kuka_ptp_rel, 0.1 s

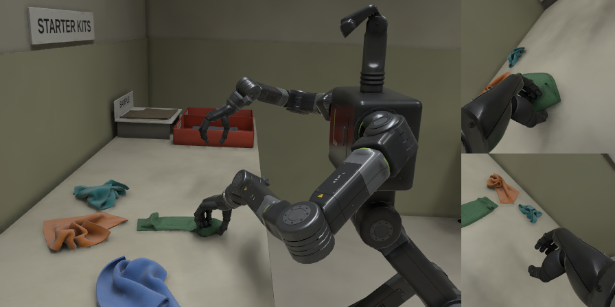R joints 58 75 -45 123 64 -70 38, 454 -311 202, 9 1 -100, 99 15 9, 40, tips 15 19 124, 21 74 125, 4 74 125, -13 75 122, -28 77 109. L joints 59 40 -81 115 32 -51 42, 436 30 23, 12 -11 -99, -73 67 -16, 36, tips 15 -21 124, 21 -72 125, 4 -73 125, -13 -73 121, -27 -74 109. Torso joints 281. Base. Camera 408 1170 602, -1 -96 -29, -100 0 4

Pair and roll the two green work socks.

R: GRIP(39.8)
L: PTP_REL {A1 -0.12, A2 0.00, A3 0.02, A4 -0.03, A5 -0.23, A6 0.14, A7 0.03}
L: GRIP(35.6)
